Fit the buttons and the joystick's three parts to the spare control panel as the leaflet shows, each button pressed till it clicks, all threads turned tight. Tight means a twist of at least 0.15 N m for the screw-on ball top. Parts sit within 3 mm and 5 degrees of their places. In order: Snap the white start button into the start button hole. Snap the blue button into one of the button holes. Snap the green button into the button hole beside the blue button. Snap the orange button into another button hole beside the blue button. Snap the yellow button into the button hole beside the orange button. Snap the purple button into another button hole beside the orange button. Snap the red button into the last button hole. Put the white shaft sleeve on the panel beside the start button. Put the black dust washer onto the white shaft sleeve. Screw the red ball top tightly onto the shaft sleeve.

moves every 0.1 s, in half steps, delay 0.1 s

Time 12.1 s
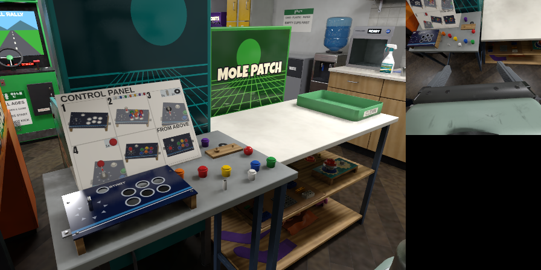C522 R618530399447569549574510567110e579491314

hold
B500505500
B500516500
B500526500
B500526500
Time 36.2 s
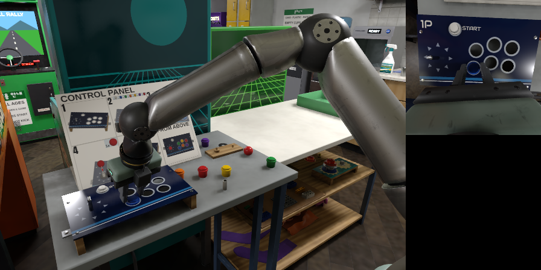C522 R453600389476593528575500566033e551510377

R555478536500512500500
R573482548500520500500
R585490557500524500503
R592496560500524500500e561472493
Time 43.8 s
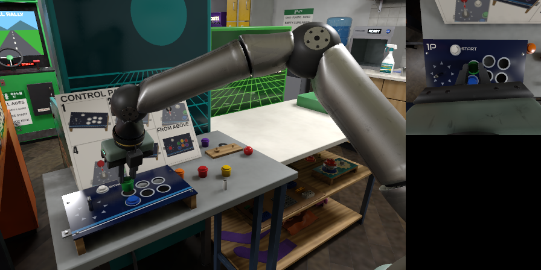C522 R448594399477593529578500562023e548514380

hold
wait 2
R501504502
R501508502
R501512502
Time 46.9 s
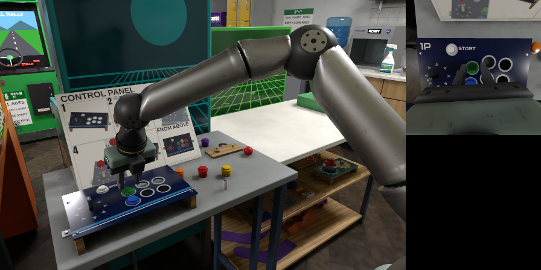C522 R449598401477593528579500562033e548515381

R535488542496548498500
R538490547495566499500e495502499
R548492556495574499500
R554496563494576497505
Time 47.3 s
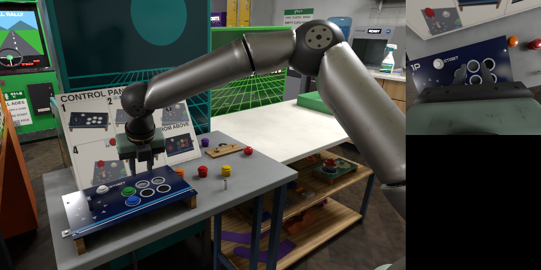C522 R457594410488594532594501533033e550513381

R557496564495576499500
R553500562496578500500
R550504555494578501500
R540506546494566501500
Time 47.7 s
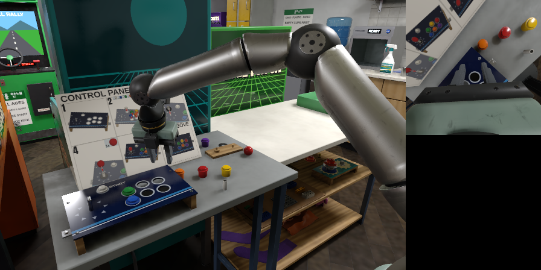C522 R470594425509596527594501467038e548516383

R533508539497550502500
R527514531498532501503
R523528528
R515532522500502500500
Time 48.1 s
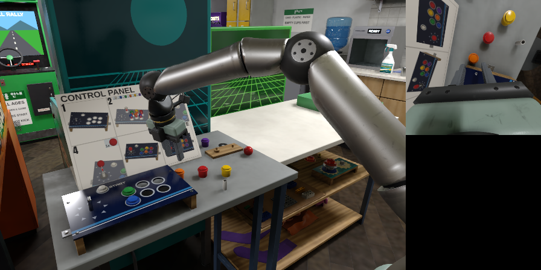C522 R477597433516597520578500438041e549519386

R508528509
R503522501
R500514500
R500506500
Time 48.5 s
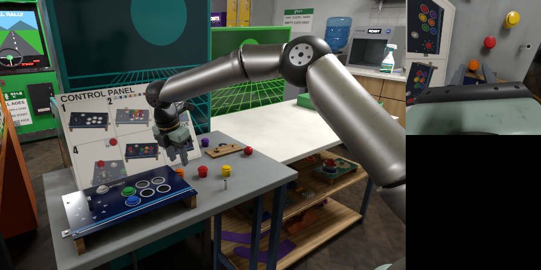C522 R479602435516597520578500438041e548520388

R500504500
hold
hold
hold
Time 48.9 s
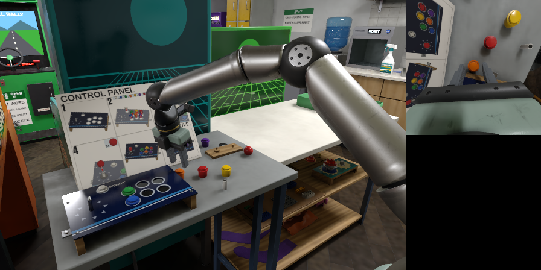C522 R479603435516597520578500438041e548520388

hold
R500512500
R500522500
R498526501
R500524500
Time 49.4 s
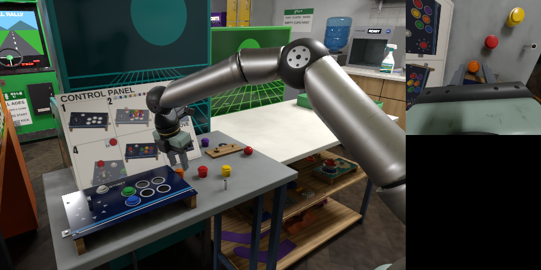C522 R479606436516597520578500438041e548521388

R500516500
hold
hold
R500498500500500500460
hold
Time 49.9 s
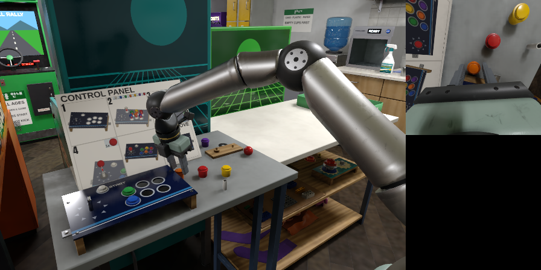C522 R479609436516597520578500438041e547522389

R500500500
hold
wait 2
R500490500e505500504
R500472500
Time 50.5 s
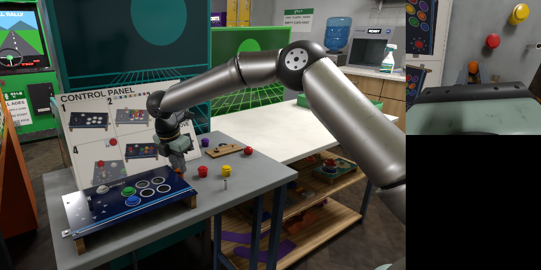C522 R479608436516597521578500438023e548522389

R500446500
R499428494
R494432485500492500500
R486448476500480500500
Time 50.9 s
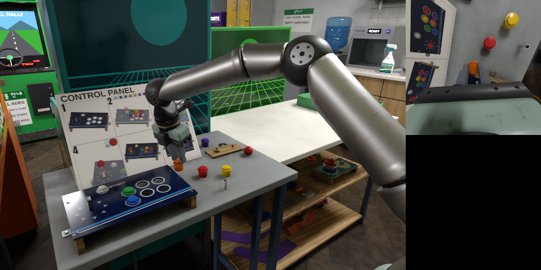C522 R479596435516597521579500439023e550518386

R477466460500456500500
R471478445500436500500
R467486434500426500500
R462492425500420500500
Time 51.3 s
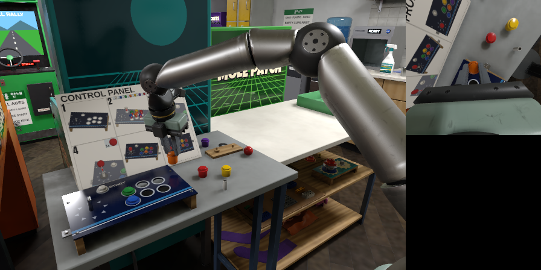C522 R473589425507597525596500472023e553512381

R461494423500420500500e518484492
R461494423500422500500e516490500
R465496430500424500500e515494503
R470502439498430501500
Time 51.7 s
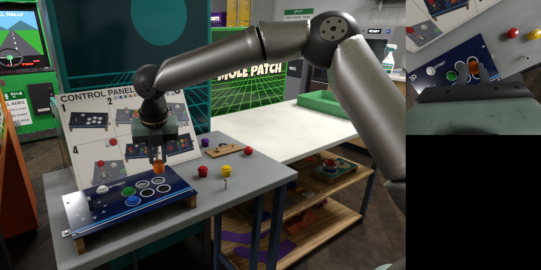C522 R465588408492596525594500533023e557509380

R479512455498454501500
R485522469500478500500
R493526483500490500500
R498524497
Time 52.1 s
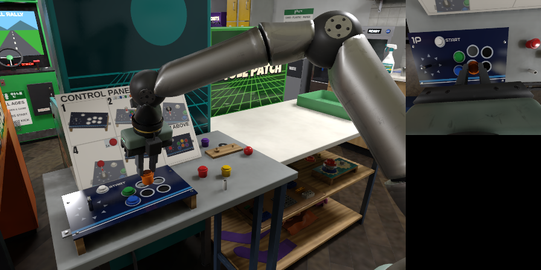C522 R460590399485596521581500559023e557510381

R501518502
R500510500
R500504500
R500502500
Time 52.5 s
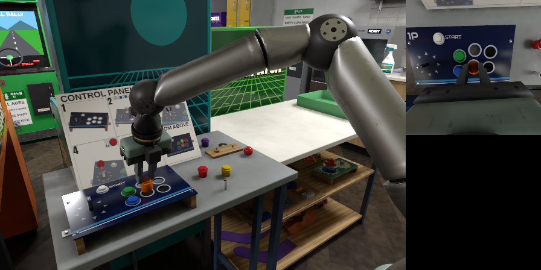C522 R460594399484596521580500560023e556511382

hold
hold
hold
R500504500
R500508500
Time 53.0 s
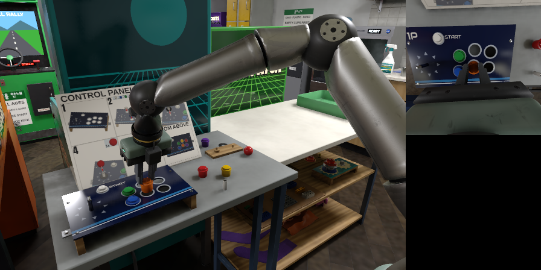C522 R460595399484596521580500560023e556511382

R499510498
R499512498
R500516500
R500520500
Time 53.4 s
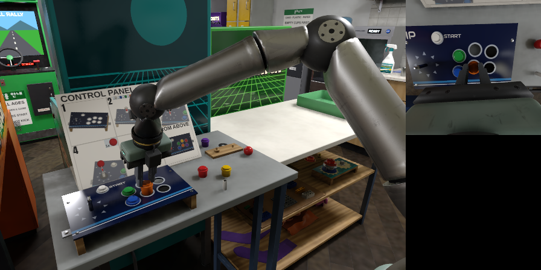C522 R460597398484596521580500560023e555511382

R500524500
R502522499
R500518500
R500512500
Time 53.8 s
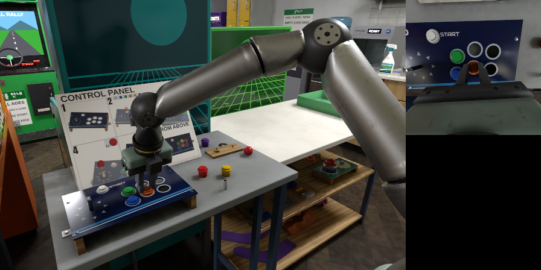C522 R460601398484596521580500560023e554513383

R500516500
R500516500
hold
hold
R500506500
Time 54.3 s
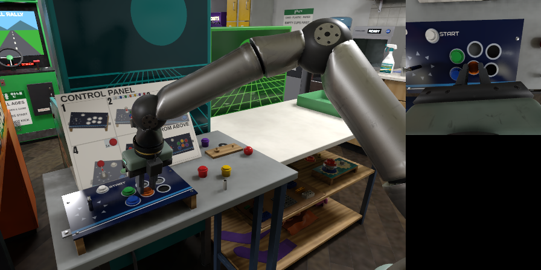C522 R460602398484596522580500560023e554513383

R500496500
R500494500
hold
hold
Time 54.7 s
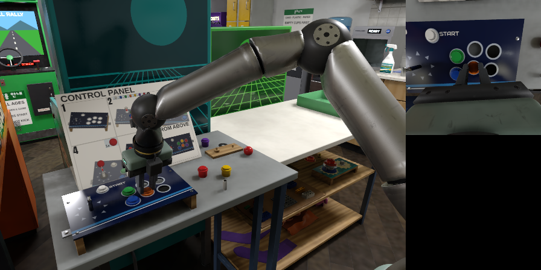C522 R460602398484597521580500560023e554513383

R500494500500500500510
hold
hold
hold
R504496502
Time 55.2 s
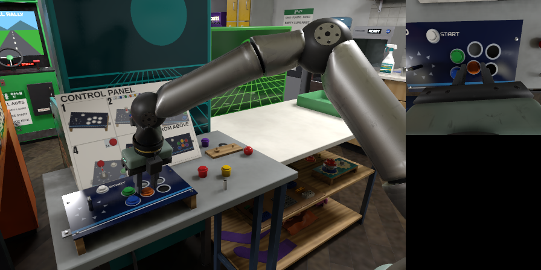C522 R460601398484596521580500560033e554512383

R507484505
R518476515500502500500
R535476529500506500500
R556480542503514501503
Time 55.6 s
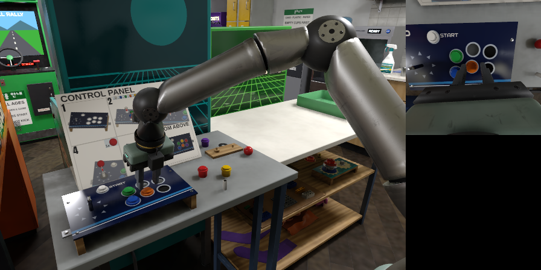C522 R462598400484596521580500560033e557511383

R572484553504520502500
R581490562505524504500
R586494566505524501500
R589496567505522501500
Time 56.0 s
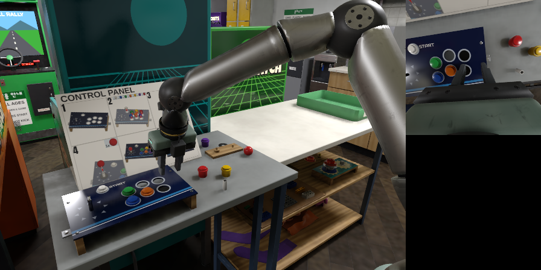C522 R477594411485596526588501548036e568504380

R589498567505522501500e551482489
R589498567505524501503
R587498568505524501500
R581502562505524501500
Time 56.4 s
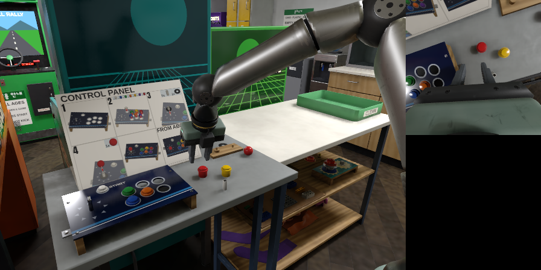C522 R497594426489594532595500532038e579500377

R572508553504522500500
R556516542503516501500
R540528530
R527534519
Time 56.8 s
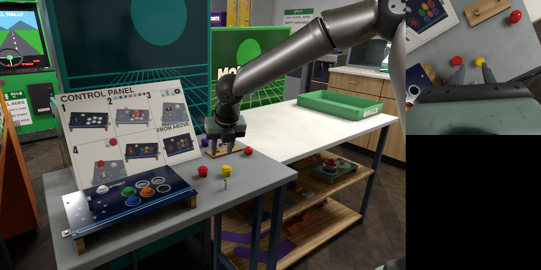C522 R512595438493593536599501516039e584498375

R509530508
R501522502
R499514498
R499506498
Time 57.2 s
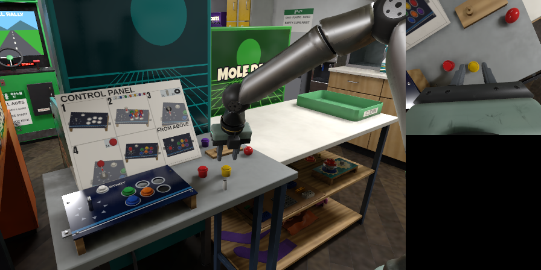C522 R516602441494593536599501516039e584500378

R500502500
R500502500
hold
hold
hold
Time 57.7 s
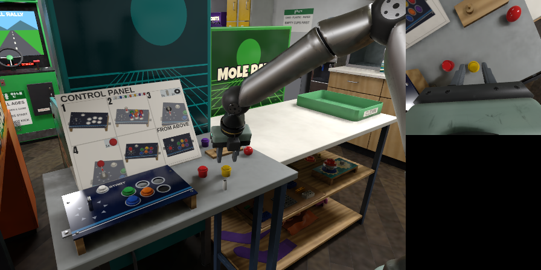C522 R516603440494593536599501516039e584500378

R501512502
R501522502
R498528501
R497524499
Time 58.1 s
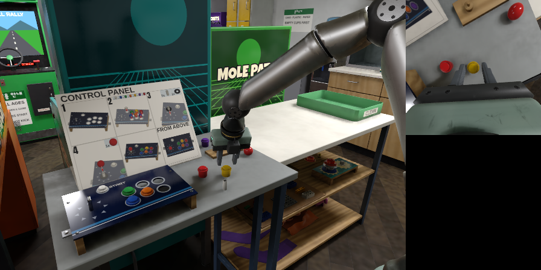C522 R516606441494593536599501516039e583501379

R499514498
hold
hold
R501500502502500499461
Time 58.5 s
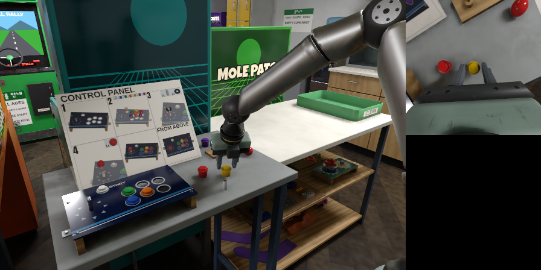C522 R516609441494593536599501516039e582502381

hold
hold
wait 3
R499486498
R496470498
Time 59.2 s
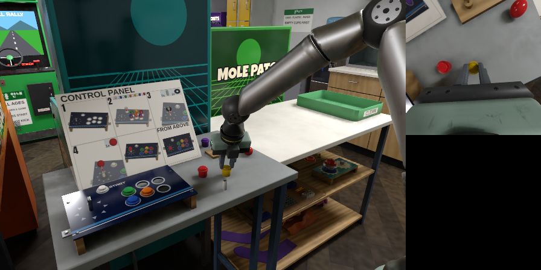C522 R516608441494593537599500516022e582501380

R487444494
R471426486498498501500
R447430472499490498500
R423446461499482498500
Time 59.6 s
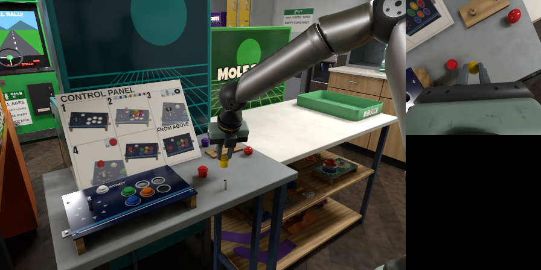C522 R512597439493593537599500517022e583498376

R407466454500478500500e474508508
R404482449501478502500e466514517
R402492450500478500500
R401496448500480500500
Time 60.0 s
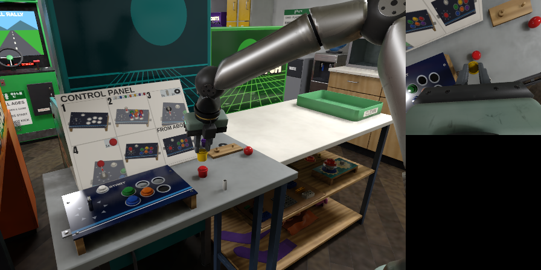C522 R494589429488593535595500531022e578500377

R401496448501480502500
R401496448501478502500
R407498449500476500500
R414504454500476500500
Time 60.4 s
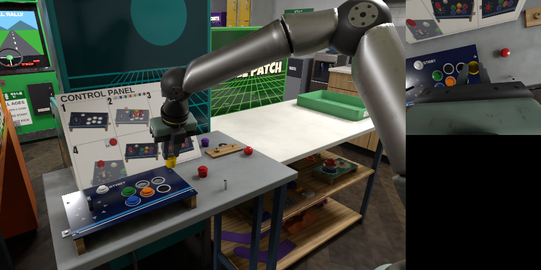C522 R472588417483593533589500546022e566505380

R431512463498484501500
R450520473
R473524485
R491524496
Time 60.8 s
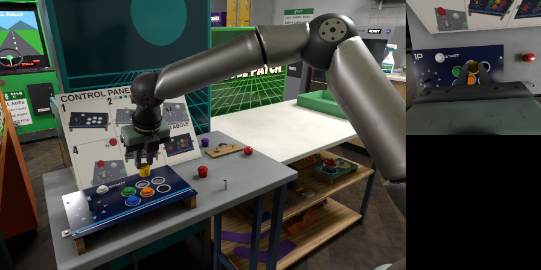C522 R456590409480593530582500557022e555511382

R501516502
R502510499
hold
R500502500
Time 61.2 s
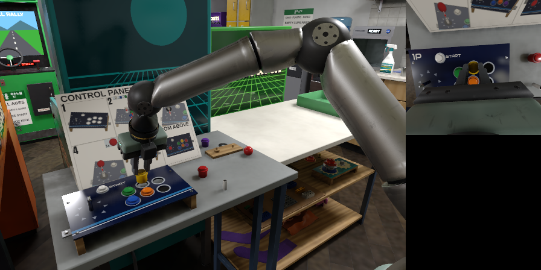C522 R455594409479593530582500557022e553512382

hold
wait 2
R500506500
R500510500
R500512500
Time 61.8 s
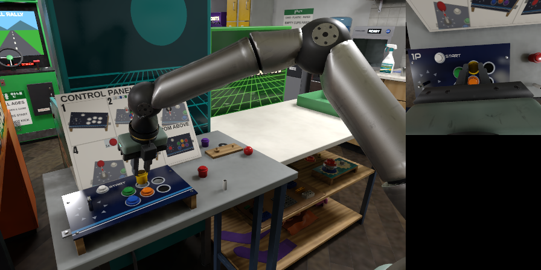C522 R455595409479593530582500557022e553513382

R500512500
R500518500
R500522500
R500524500
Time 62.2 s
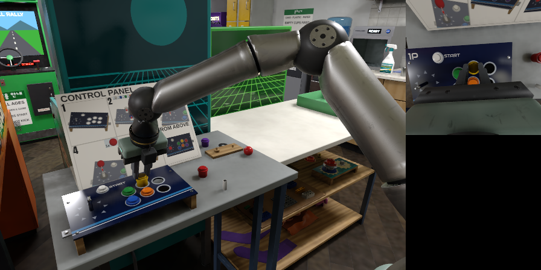C522 R455598408479593530582500557022e552514383

R500520500
R500516500
R501514502
R501518502500500500500
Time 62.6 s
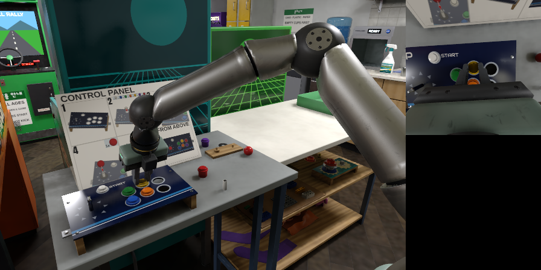C522 R455601408479593530582500557022e551514383

R501518502
hold
hold
R501508502
R501498502
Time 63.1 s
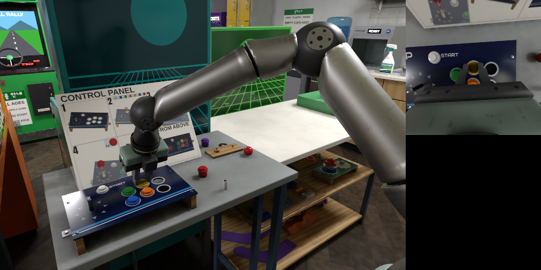C522 R455601408478593531583500556023e551514383

R501496502
hold
hold
R501496502500500500510
hold
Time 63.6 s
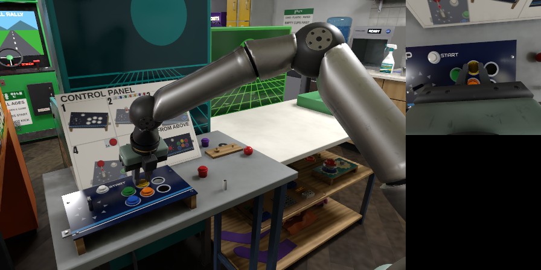C522 R455601408479593530583500556023e551514383

hold
R499500498
R500494500
R503484505e509498504
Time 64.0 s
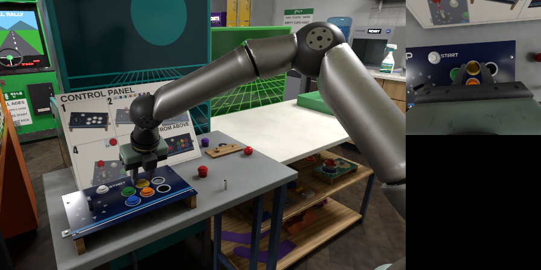C522 R455600408479593530583500556033e552514383

R512476516500502500500e515496505
R523476528499508498500e519494505
R532480537494524497500
R537486541487548494500
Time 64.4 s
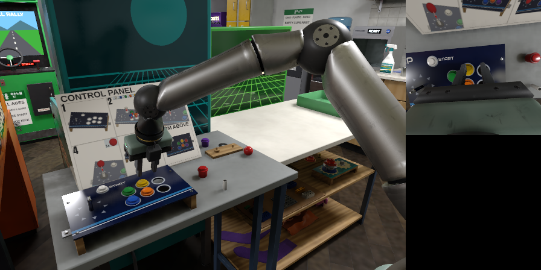C522 R459596413481593531585500552033e555513384

R543490547483566494500
R550492555479574496500
R558494561477576497503
R561496567478576498500
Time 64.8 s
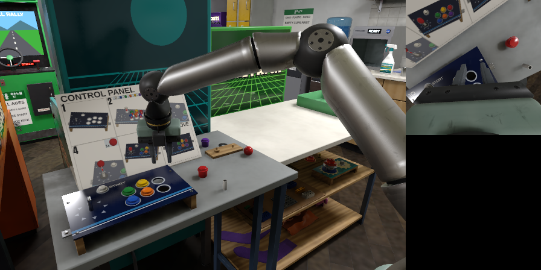C522 R469593424498598522600501504033e554515386

R560496569479574503500
R558494570481574506500
R554494571483576510500
R549494566482576513500
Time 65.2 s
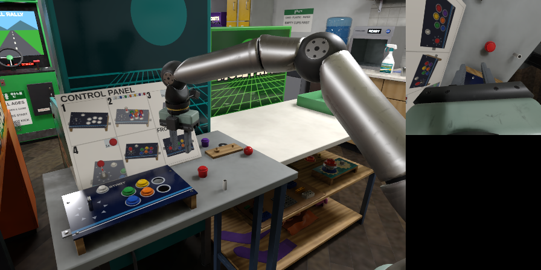C522 R482592440503600505585500448036e558519392

R545494567484576516500
R539496565488576516500e538510527
R533494562491574517503e537506520
R528496558493570520500
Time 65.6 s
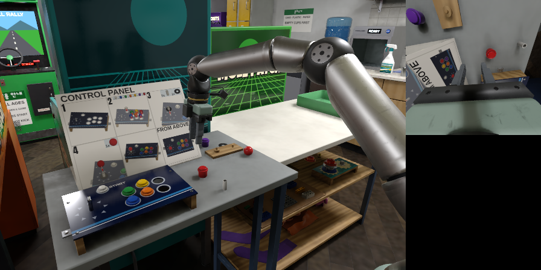C522 R493591456488599495535500406039e567522399

R524496555496560518500
R524494558498546513500
R521494569500540512500
R520494588501546513500
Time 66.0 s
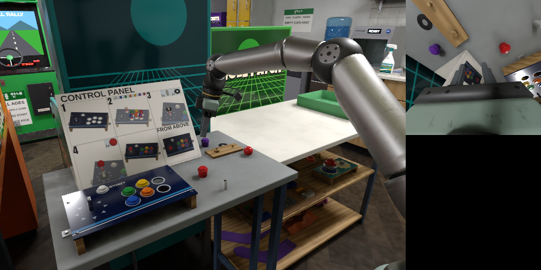C522 R497590467477597499500499400039e571522400

R512496599504558516500
R500500601507566517500
R494508586507560517500
R493520564507544512500
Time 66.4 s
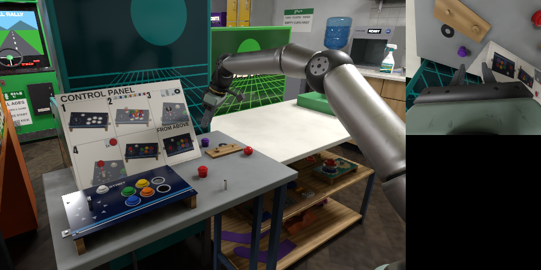C522 R499589488469594515457500410039e570528405

R496534541506526506500
R495548524504510502500
R498550513
R500538504500500500500
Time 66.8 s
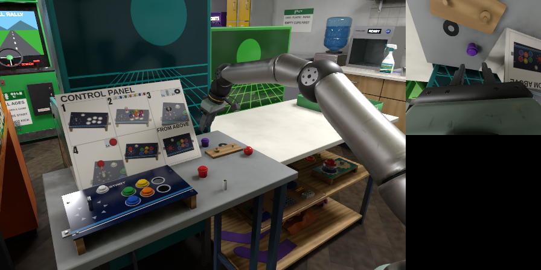C522 R498599497468592523442500418039e567535408

R500522500
R500512500
R500506500
R500504500
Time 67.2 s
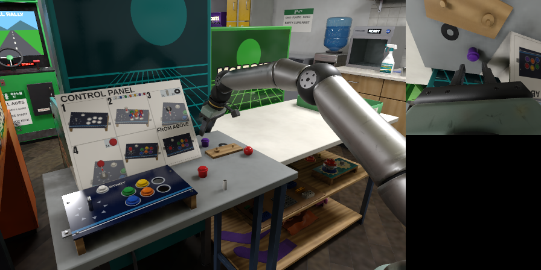C522 R498602497468592523442500418039e567536409

R500502500
hold
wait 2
R499512498
R499522498
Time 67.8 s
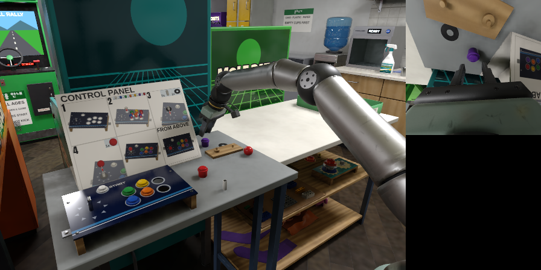C522 R498603497468592523442500418039e567536409

R500526500
R500522500
R500514500
hold
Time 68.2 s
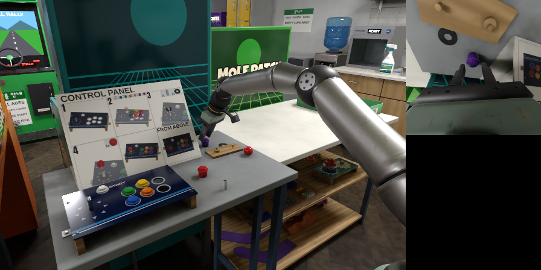C522 R498608497468592523442500418039e567537410

hold
R500500500500500500461
hold
hold
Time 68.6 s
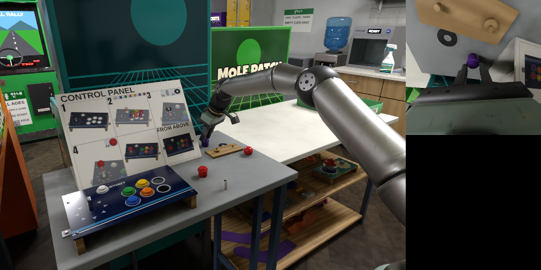C522 R498608497468592523442500418023e567537410

R500502500
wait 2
R500488500
R501470497
R503442489
